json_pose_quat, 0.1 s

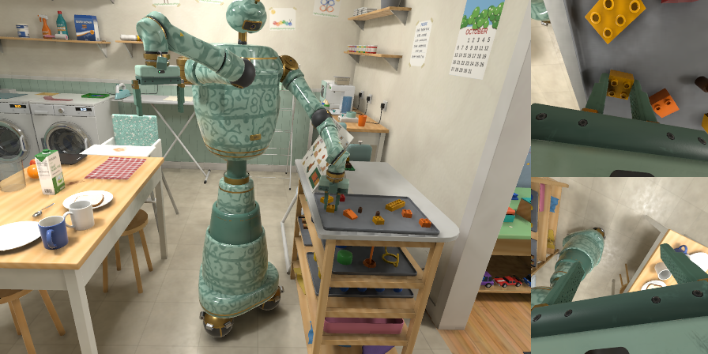R 336 -485 422, 0 0 -100, 0 -100 0, 110. L 513 112 22, -1 1 -100, 80 60 0, 30. Base. Camera 1264 -836 610, -72 58 -37, 61 79 5
{"right": {"position": [0.336, -0.485, 0.422], "rotation": [0.001, -1.000, 0.000, 0.000], "gripper": 0.110}, "left": {"position": [0.513, 0.112, 0.022], "rotation": [0.007, -0.447, -0.895, -0.003], "gripper": 0.030}, "base": [0.000, 0.000, 0.000]}

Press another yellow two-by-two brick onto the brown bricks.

{"left": {"position": [0.514, 0.112, 0.024], "rotation": [0.007, -0.446, -0.895, -0.003], "gripper": 0.000}}
